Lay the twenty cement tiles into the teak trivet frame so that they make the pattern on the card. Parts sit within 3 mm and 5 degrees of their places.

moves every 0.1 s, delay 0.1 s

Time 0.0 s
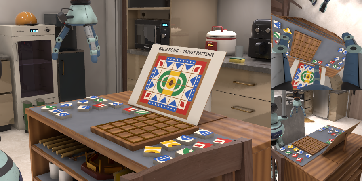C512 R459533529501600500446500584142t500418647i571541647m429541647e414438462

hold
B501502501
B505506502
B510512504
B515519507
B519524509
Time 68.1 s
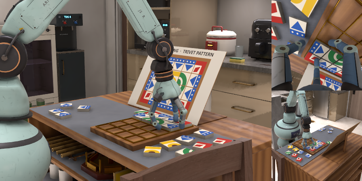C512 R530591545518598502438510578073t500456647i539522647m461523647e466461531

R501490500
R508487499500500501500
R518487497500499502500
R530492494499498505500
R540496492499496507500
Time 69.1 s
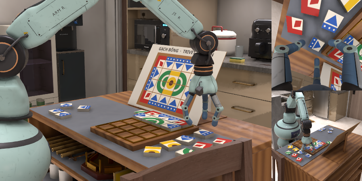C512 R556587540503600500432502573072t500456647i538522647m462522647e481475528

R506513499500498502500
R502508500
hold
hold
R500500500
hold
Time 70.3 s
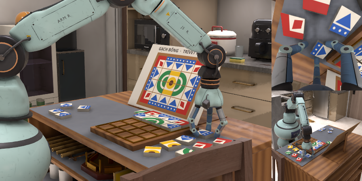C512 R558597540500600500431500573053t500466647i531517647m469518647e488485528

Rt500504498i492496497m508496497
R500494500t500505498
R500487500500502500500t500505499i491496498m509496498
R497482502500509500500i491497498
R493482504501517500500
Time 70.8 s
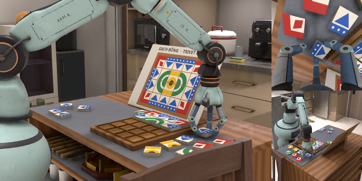C512 R558593540500600500433500575046t500472645i530514646m470515646e486482528

R486483507502526500500
R478487510502534500500
R473491513502539500500
R470494515502542501500
R469497515503543502500
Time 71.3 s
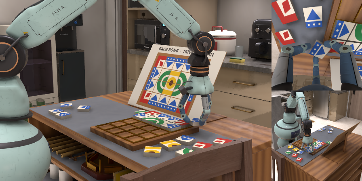C512 R549587544502600503478498597045t500474645i530513646m470514646e479473529

R469499515503543502500
R469500515503543502500
R469500516503543502500
R469499515504543503500
R469499515504543503500
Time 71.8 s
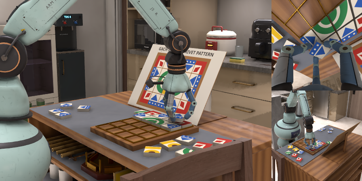C512 R531586553504600507561492579045t500474645i530513646m470514646e468462532

R469500515504543504500
R469500515504543504500
R470500515504543504500
R470499515504542505500
R469500515505542505500
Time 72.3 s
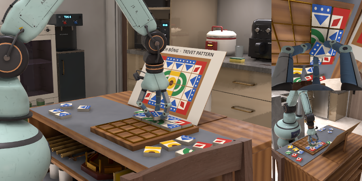C512 R514586561505599512599494509045t500474644i530513646m470514646e459456535

R470500515505542505500
R472500514504539505500
R473500513504537505500
R477499511504531505500
R482500508503524504500
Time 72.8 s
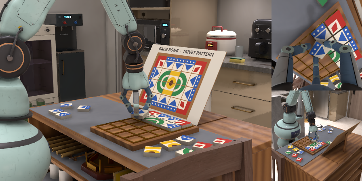C512 R499586568507599516583503445045t500474644i529513646m470514646e452453536

R488500506502517503500
R492500504502511502500
R496499502501506501500
R498500501
hold
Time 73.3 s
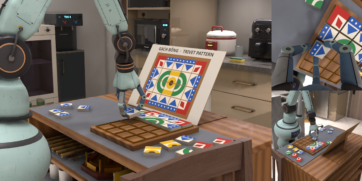C512 R493586571507598518563509423045t500474644i529513646m470514646e449451537

R500500500
hold
hold
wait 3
R500508500499500499500
R500515499498500499500
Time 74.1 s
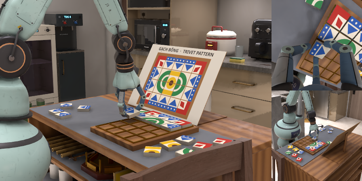C512 R493586571507598517563509423045t500474644i529513646m470514646e449451537

R500512498498501499500
R500505497
R499501497
hold
hold
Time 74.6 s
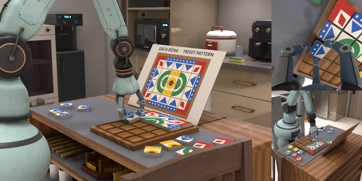C512 R493591570508598515562507422045t500474644i530513646m470514646e452453539

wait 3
Rt500499500i492499498m508499498
Rt500494501i498502499m502502499
Rt500486502i505507500m495506500
Rt500484502i508508501m492508501
Ri508509501m491508501
Ri505505500m494505500
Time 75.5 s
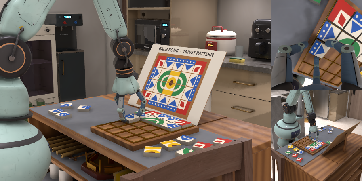C512 R493591570508598515562507422059t500462646i534518646m467518646e452453539

Ri502502500m498502500
hold
R500497500
R500491500
R501487495500501500500
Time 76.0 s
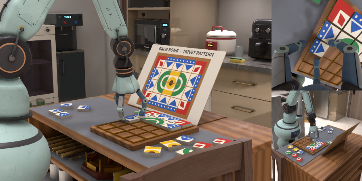C512 R493590570509598515563507422072t500456647i539522647m462522647e451453539

R505487483500505501500
R509490470499510503500
R513494457498515504500
R516497448497518504500
R517500443497520505500
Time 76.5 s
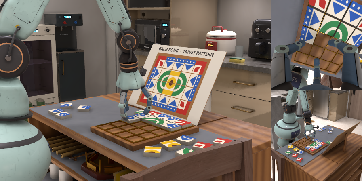C512 R498584555507599513548508413072t500456647i539522647m462522647e449450532

R518501439497522505500
R518501438496523504500
R518500439495522504500
R517501443495520503500
R515505450496518502500
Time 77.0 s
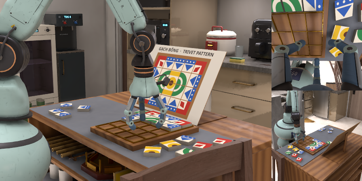C512 R508584523502600505509505401072t500456647i539522647m462522647e455451521

R512511462496515502500
R508516473497512502500
R504517486498508501500
R502513494498505500500
R501506499
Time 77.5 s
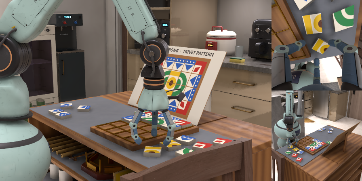C512 R512591507500600501487501401072t500456647i539522647m462522647e464456514

R500502500
hold
hold
hold
R500511500t500510500i492495500m508495500
R500519500500501500500t500512500i489494500m510494500
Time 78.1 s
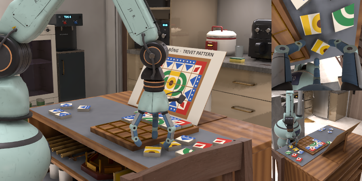C512 R512594507500600500486500401069t500458647i538521647m463522647e467458514

R500515500t500512500i489494500m510494500
Rt500501500i498499500m502499500
Rt500503499i495498499m505497499
R500499500t500504498i492496497m508496497
R500495500
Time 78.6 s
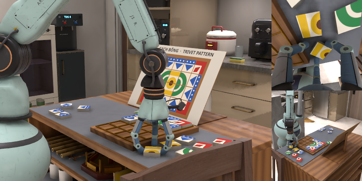C512 R512597507500600500485500401052t500468646i531517647m470517647e469460514

R500488501500499500500t500506498i491496497m510496497
R499481505501496500500t500503500i491497498
R498477512502492499500t500502500
R495480525503487498500
R492485538503482498500
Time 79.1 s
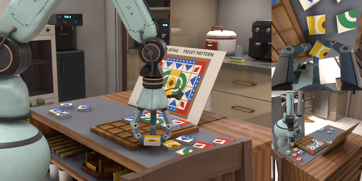C512 R511588513502600503497503400045t500474645i530514646m471514646e461454516

R491492547504480498500m509498498
R490497551505479497500
R490499552505478497500
R490500552504478496500
R490500550504479496500
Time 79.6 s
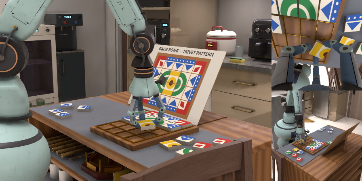C512 R506586540505599510536508407045t500474645i530514646m471514646e455452526

R490500545504481496500
R493500538504484497500
R495500530503487497500
R496500522502491498500
R497500515502494499500
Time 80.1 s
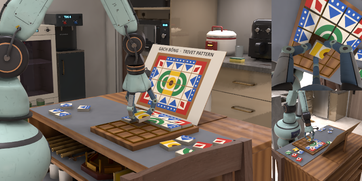C512 R502586559507598516561509421045t500474645i530514646m470514646e453452532

hold
R500500502
R500500501500500500500
hold
hold
